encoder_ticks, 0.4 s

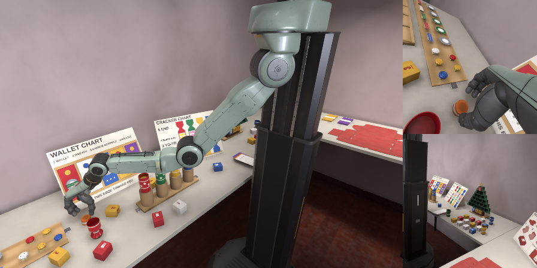R joints 41 37 53 -7 -54 12, 641 -482 64, 0 0 -100, 64 -77 0, 50, tips 19 22 149, 31 90 150, 8 91 150, -13 48 79. Torso joints 699. Base. Camera 731 360 727, -62 -66 -42, -73 69 -2
2510,2470,2648,1969,1437,2180,50,19,22,149,31,90,150,8,91,150,-13,48,79,699,0,0,2048

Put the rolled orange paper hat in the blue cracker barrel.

2510,2479,2587,1963,1489,2189,50,19,22,149,31,90,150,8,91,150,-13,49,79,699,0,0,2048
